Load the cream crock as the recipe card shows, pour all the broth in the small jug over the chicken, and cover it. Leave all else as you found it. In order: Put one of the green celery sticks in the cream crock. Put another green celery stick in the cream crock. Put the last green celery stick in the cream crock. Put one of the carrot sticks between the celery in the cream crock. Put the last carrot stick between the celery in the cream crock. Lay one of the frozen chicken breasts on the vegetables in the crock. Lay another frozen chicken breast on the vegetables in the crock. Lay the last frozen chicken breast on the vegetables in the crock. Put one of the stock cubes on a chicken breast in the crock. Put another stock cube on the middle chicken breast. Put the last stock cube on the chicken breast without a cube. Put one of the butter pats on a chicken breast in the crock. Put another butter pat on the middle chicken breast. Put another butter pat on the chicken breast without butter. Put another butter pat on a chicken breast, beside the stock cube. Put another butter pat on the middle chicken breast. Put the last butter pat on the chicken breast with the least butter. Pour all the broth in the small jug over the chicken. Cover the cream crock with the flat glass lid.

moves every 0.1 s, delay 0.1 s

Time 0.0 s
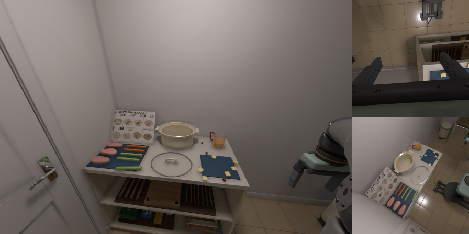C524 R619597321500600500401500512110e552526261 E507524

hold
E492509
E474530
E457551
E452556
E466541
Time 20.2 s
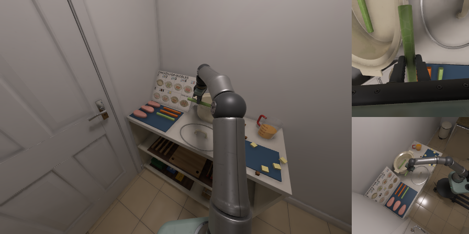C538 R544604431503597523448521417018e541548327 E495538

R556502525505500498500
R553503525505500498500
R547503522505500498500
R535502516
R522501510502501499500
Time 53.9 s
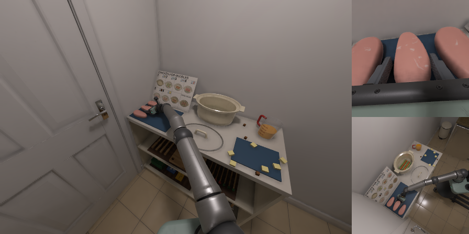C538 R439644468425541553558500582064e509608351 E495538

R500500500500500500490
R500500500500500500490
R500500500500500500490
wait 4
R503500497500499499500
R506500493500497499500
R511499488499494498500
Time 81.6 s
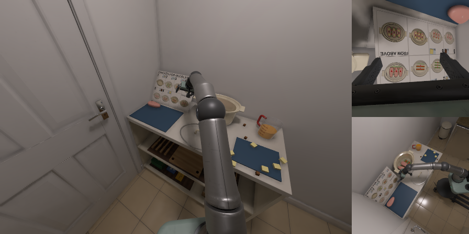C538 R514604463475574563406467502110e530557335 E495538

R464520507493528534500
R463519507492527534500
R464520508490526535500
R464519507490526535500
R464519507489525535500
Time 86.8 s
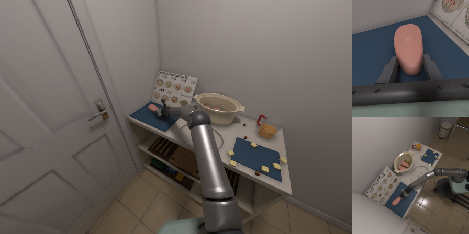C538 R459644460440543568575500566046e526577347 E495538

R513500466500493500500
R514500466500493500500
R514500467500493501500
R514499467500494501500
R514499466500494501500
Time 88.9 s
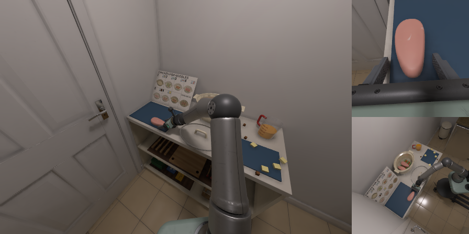C538 R473644418433561541552500585081e539550329 E495538

R491497506485501477500e436502491
R491499507484501474500e435514496
R491499506483500473500
R492500506483501473500
R492502505484501474500
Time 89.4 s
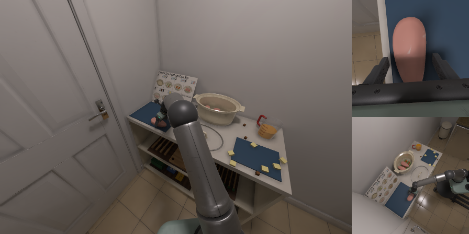C538 R469642422469593518553501585081e505554327 E495538

R492502504487501478500
R494502504490501483500
R496504502493500488500
R498507501495500493500
R499505501
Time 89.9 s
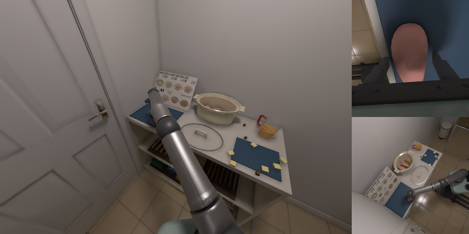C538 R465644423503600499554500584081e493580338 E495538

R500502501499500500477
hold
R500500500500500500500
hold
hold
R500500500500500500493
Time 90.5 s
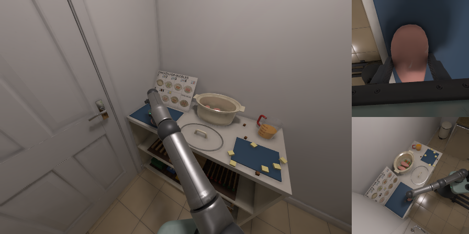C538 R465645424504600497554500584063e493585340 E495538

R500500500500500500504
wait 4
R501492500
R504482500500498500500
R517471502501494500500
R532466503501489499500
R544464504501485498500
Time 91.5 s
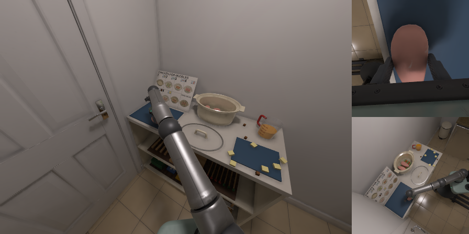C538 R469638424504600498550500586063e495582339 E495538

R551466505501482498500
R554468505501481498500
R554468504501481497500
R553469504501481497500
R554470505501481497500
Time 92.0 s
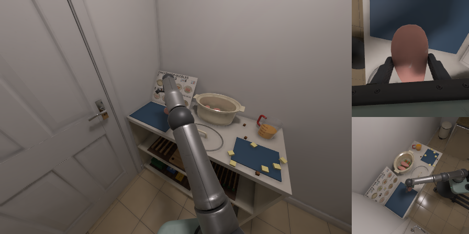C538 R496619426508600502519497598063e506566336 E495538

R556473506501480496500
R557475505500480496500
R558479505500480496500
R559484506500479496500
R561487505500478495500
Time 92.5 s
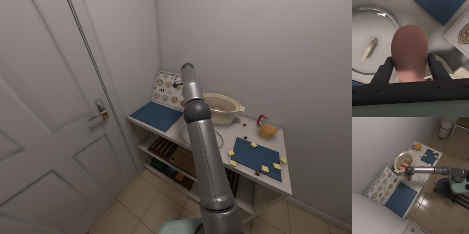C538 R528605429513599507480495598063e520559335 E495538

R561491505500478495500
R562495506499479495500
R562499506499479495500
R562502506499478494500
R561502505499478494500
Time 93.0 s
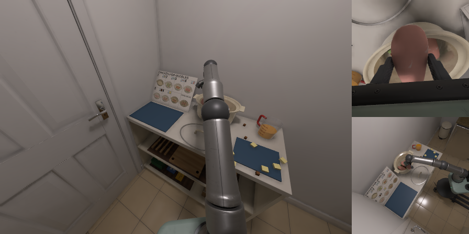C538 R563601432518598512442500581063e537559337 E495538

R559504506499479494500
R555502505499482494500
R539501503499487496500
R524501502499491497500
R511500501
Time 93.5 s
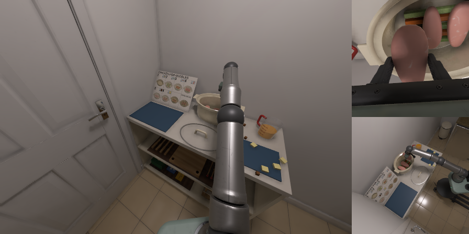C538 R592603435522596517417509556063e553568341 E495538

hold
hold
R500499500
hold
hold
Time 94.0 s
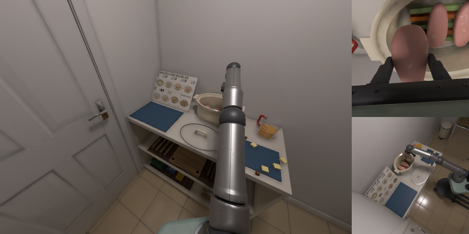C538 R595603435523596518415510552063e556570341 E495538

R500508500499500500500
R501519500498500501500
R501533500496501501500
R501543499495502501500
R501548499494501501500
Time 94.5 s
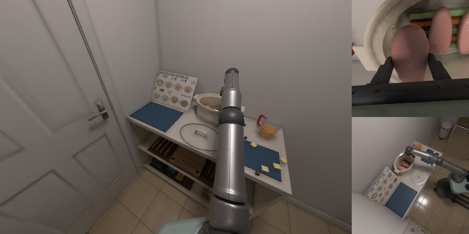C538 R596614435522597513416512553063e555572342 E495538

R501546499494501502500
R501539500
R500531500499500500500
R498521500499500500500
R497515502499500500510
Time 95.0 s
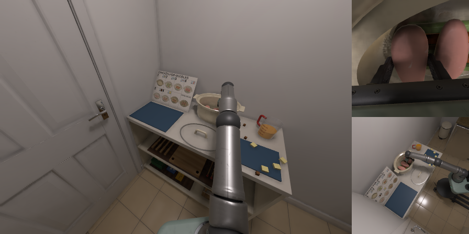C538 R596636435520598506416514553063e555579346 E495538

R498507501500500500504
hold
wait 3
R500499500
R500494500e498494501
R500486500e498486501
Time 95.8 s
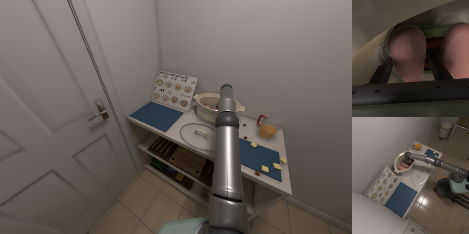C538 R596638435520598506416514553067e555580346 E495538

R500479500e500481500
R500476500e501480500
R500476500e501480500
R500478500e501480500
R500480500e500480500
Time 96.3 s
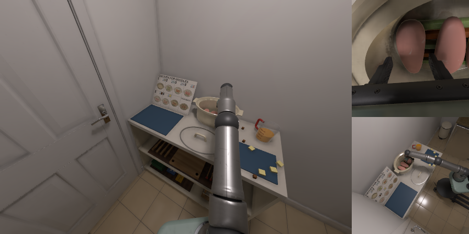C538 R595637435520598506416514553067e554580346 E495538

R500480500e500481500
R500482500e500481500
R501482500e500481500
R500481500e500481500
R499482500e500481500
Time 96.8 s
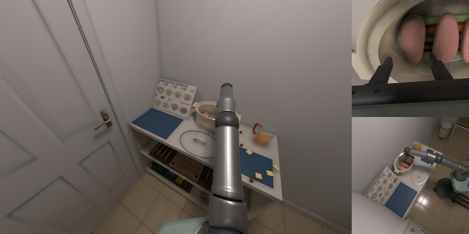C538 R596637435520598506416514553067e555580346 E495538

R500482500e500482500
R501483500e500482500
R500489500e499483501
hold
hold
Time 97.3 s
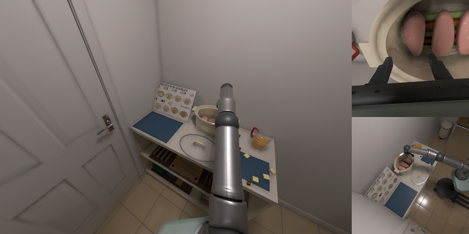C538 R596638435520598506416514553067e554580346 E495538

hold
hold
hold
R499496494
R498493487501500500500
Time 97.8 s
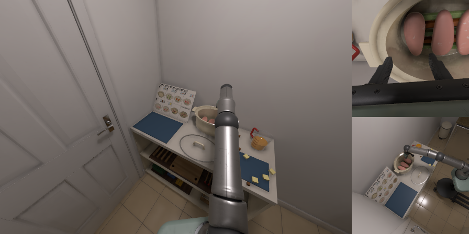C538 R595638435520598506416514553067e554580346 E495538

R496491476502500500500
R496492466503500499462
R498491457504500498500
R504494452505500498500
R519500452509500498500
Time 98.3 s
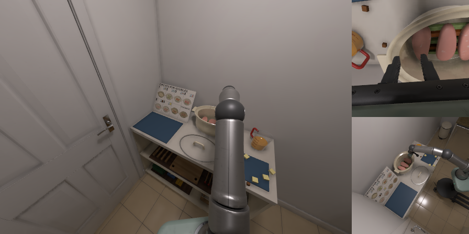C538 R594634420522597511417513554029e547555333 E495538

R533505455512500497500
R542510460513500496500
R545515467514500496500
R546525480514500496500
R543535494513500496500
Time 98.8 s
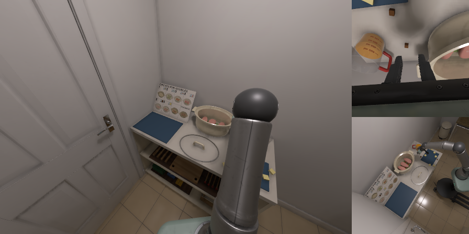C538 R612638397528590533417505555029e552538314 E495538

R531543513510500497500
R519545528507500498500
R510544536504500499500
R506541536503500499500
R503530528
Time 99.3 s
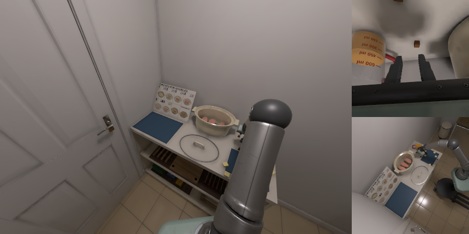C538 R627660405532582547417500556029e570552322 E495538

R501518518
R499508509501500500500
hold
R500500500
hold
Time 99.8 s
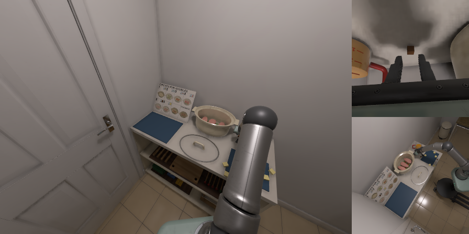C538 R628670413533581549417499556029e572561329 E495538

R500501501
R501504503
R503509506
R506514509
R507517510500501500500
R506515509
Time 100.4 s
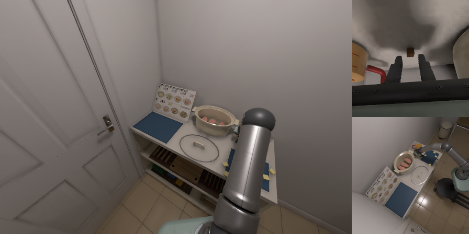C538 R630674416532581549417499556029e573565332 E495538

R503511507
R502506503
R501502501
hold
R500500500500500499483
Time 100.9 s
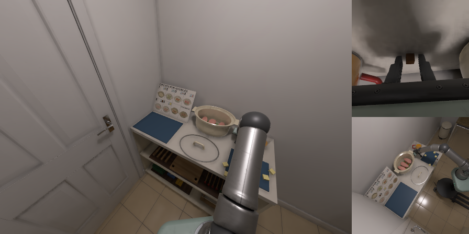C538 R632679419533581549418499557029e574571335 E495538

hold
R500500500500500500500
hold
hold
hold
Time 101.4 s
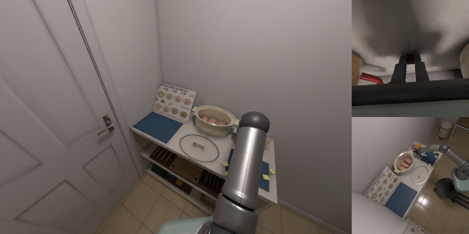C538 R632679419533581549418500557015e574571335 E495538

R497493496
R493484491
R488474484500500501500
R484467478501501503500
R479460473502503506500
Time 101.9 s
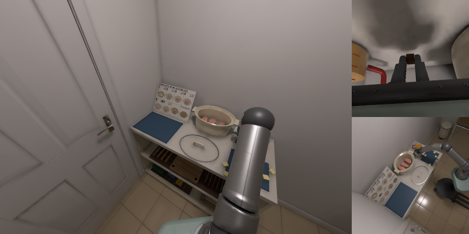C538 R628670414533581549418499557015e572564331 E495538

R475457469502504508500
R473456468502504509500
R471455468502503509500
R468455470500497508500
R465457475498489505500
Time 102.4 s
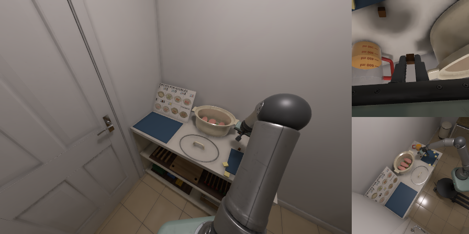C538 R613646397523583551422484561015e566540310 E495538

R464464486497475500500
R463473498497463494500
R469484507498458490500
R473492514500457488500
R476497517503457487500
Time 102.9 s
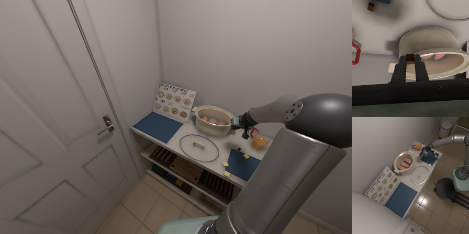C538 R595631393500585553400495507015e566531292 E495538

R477498517505457487500
R478498517507458487500
R478498518509459486500
R476498522511459487500
R475499528512460488500
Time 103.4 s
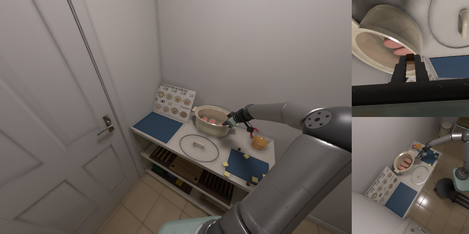C538 R582629404478581554428524434015e581538292 E495538

R476502540511467492500
R475505551507475497500
R479508557500487502500
R485509557495498506500
R489509554491506508500
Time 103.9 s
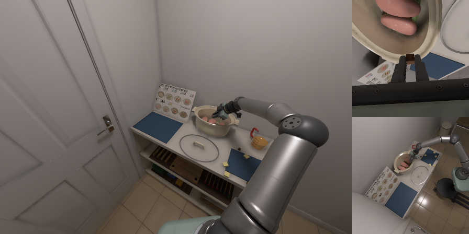C538 R569632429458577548467536413015e591558311 E495538

R493509550488510508500
R494508542489511507500
R496506535491510506500
R498503525493508505500
R498503518496506503500
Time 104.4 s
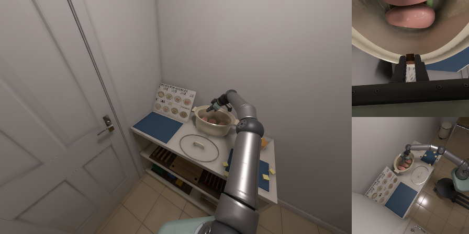C538 R566636453454580539450513415015e577583339 E495538

R500500509498503501500
hold
hold
hold
hold
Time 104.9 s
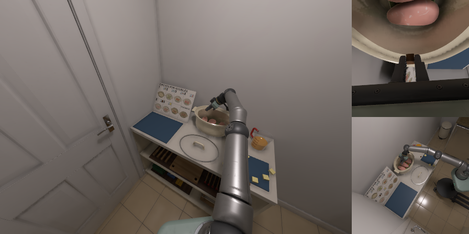C538 R565637456454580538446509416015e570594346 E495538

R500506500
R500514500
R500526500499500500500
R500536500499499500500
R501541501499499501500
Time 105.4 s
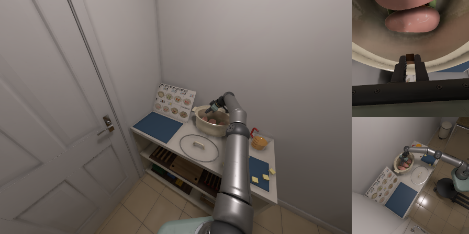C538 R565645456454581537446508416015e571595346 E495538

R501539500499499501500
R500531500
R500522500
R500515500
R500511500499500500509
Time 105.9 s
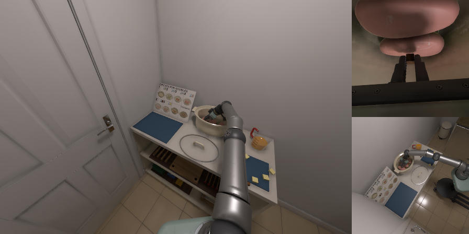C538 R566662456453580536447507415015e571606347 E495538

R500505500
hold
hold
hold
hold
R500492500
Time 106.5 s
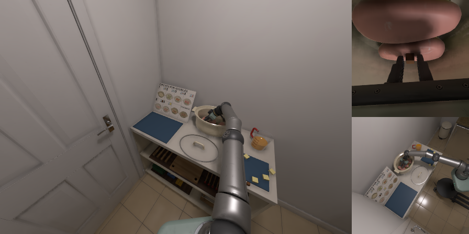C538 R565664456453581535447507415024e570609348 E495538

R500482500
R500466500501501499500
R502453498502500499500
R508448490503497496500
R514453481504493491500
